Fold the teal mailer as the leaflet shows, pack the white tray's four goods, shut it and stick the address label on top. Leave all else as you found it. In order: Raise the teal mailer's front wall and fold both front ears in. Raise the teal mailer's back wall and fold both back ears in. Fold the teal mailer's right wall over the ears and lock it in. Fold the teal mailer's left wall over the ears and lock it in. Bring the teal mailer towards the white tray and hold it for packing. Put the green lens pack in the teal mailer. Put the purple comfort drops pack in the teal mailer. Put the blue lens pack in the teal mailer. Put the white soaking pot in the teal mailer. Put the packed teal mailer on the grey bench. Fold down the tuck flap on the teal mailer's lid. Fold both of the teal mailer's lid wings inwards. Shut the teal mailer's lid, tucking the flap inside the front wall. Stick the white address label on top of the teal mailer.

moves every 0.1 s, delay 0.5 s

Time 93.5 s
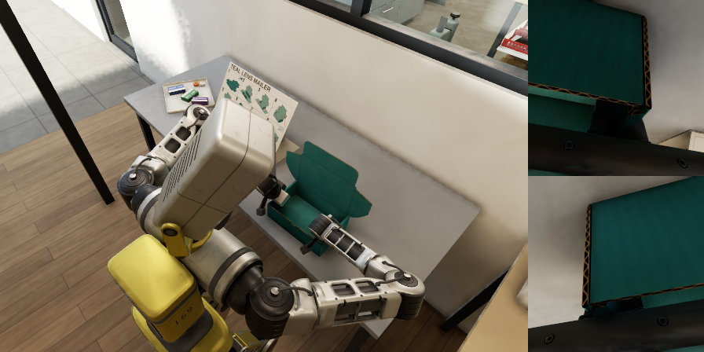C547 R563750401532589532428501569009e579677324 L521748443532588534428500569009e450663455

L501522502e504510498
L501522502501500499486e504509498
L501520502e503513498
R502502502500500500500 L503502501500501500500e499500501
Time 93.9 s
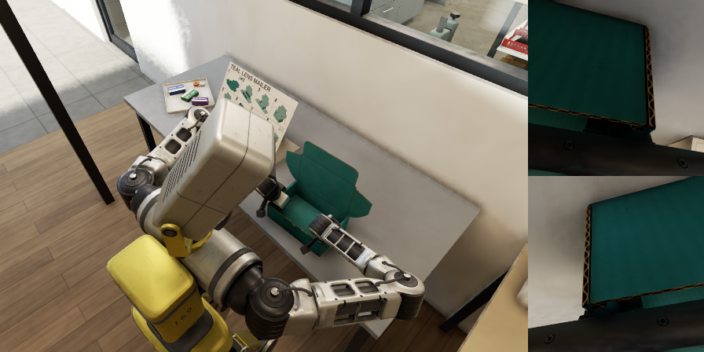C547 R563750401532589532428500569009e579677324 L521750442532589533428500569014e450664455

hold
R502502501500500500500 L504502501501501498503
L501502500
hold
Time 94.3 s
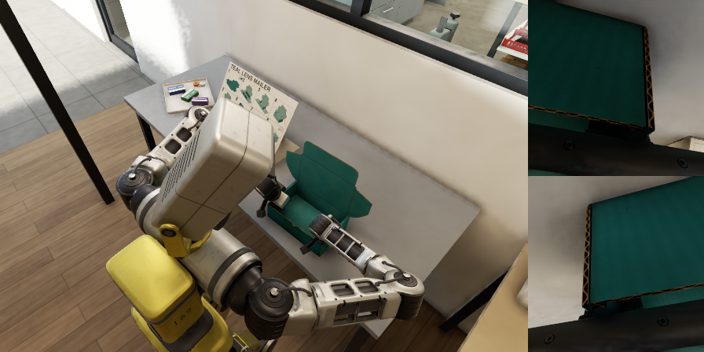C547 R563750401532589532428500569009e579677324 L520750442530589533427500568010e451663455

L499505501502500499487
L498509501503500498500
L499512500503501497500
R499503501 L498513500
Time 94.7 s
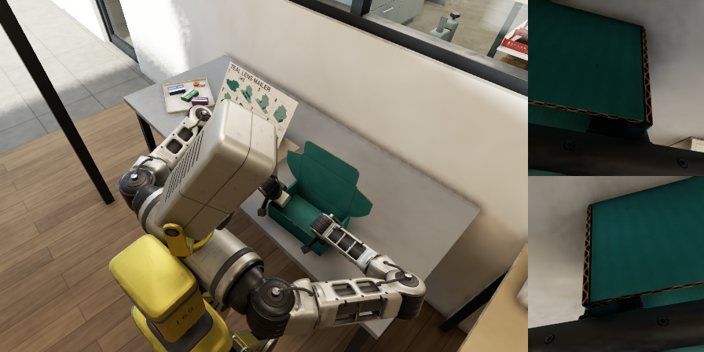C547 R563750401531590532428500569009e579677324 L521750442530590532427500569013e451663455

L498513500502500498500
hold
L498513499
hold
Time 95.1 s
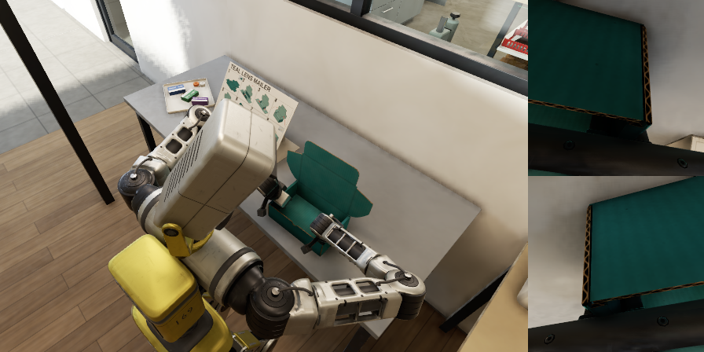C547 R563750401532589532428501569009e579677324 L521750442531589533427500569009e451663455

hold
L498514499
L498515499
L498519499
L498523499502500498510
L498523499502500498504
